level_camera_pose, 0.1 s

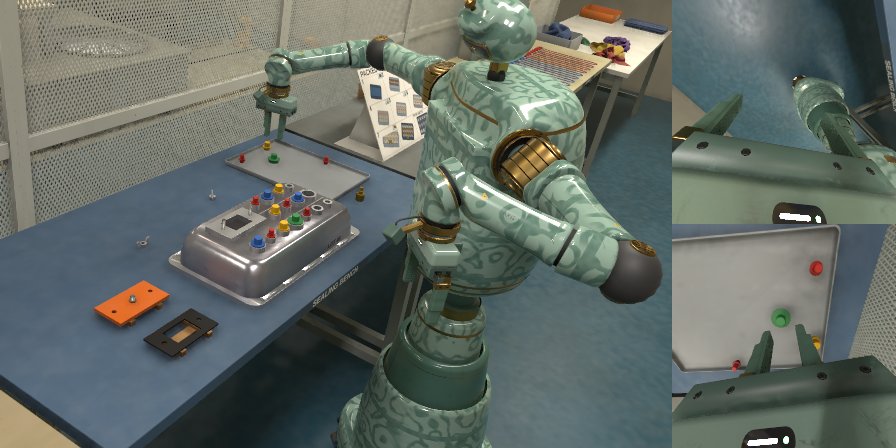R -77 744 1854, 1 100 0, -93 1 37, 32. L 240 628 928, 0 100 0, -22 0 98, 110. Base. Camera 839, 7 48 87, 99 -15 0
R481686713501600500407501537032 L560657482500600500478500598110 B500500500

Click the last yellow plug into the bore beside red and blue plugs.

R478689726501600500407500537032
